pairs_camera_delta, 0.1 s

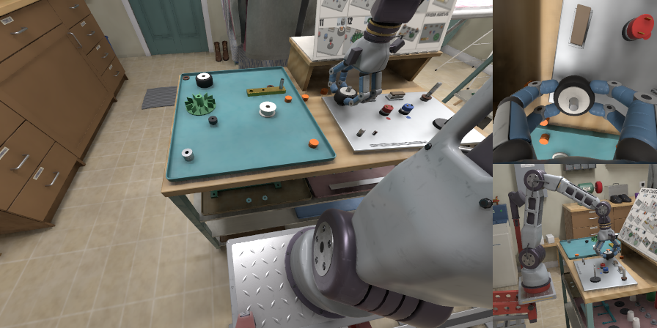R 292 -198 487, 2 54 84, 34 79 -52, 41, tips 19 -29 135, 18 28 131, -18 27 130, -18 -29 130. Base. Camera 317, 0 -58 -81

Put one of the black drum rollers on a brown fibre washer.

position x=+0 y=+0 z=+0 grip=+2 thumb thumb_x=+0 thumb_y=-1 thumb_z=+3 index index_x=+0 index_y=+1 index_z=+0 middle middle_x=+0 middle_y=+1 middle_z=+0 ring ring_x=+0 ring_y=-1 ring_z=+0 | base forward=+0 left=+0 turn_left=+0.0
